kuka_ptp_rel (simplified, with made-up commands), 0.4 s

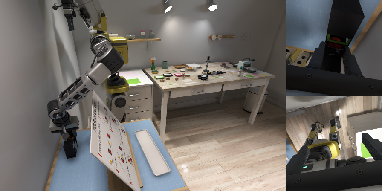R joints 156 47 -99 115 -31 106 -107, 228 -170 1310, 0 0 -100, 0 -100 0, 110. L joints 68 97 -105 100 112 -55 -103, 260 449 859, -1 -37 -93, 100 -2 -1, 36. Torso joints 471. Base. Camera 80 1128 1372, -25 -86 -44, -96 28 -1

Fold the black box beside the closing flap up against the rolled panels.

R: PTP_REL {A1 -0.01, A2 -0.12, A3 0.00, A4 -0.05, A5 0.01, A6 -0.04, A7 0.03}
L: PTP_REL {A1 -0.46, A2 -2.89, A3 -2.18, A4 -9.74, A5 13.35, A6 -4.39, A7 -13.18}
L: GRIP(33.8)
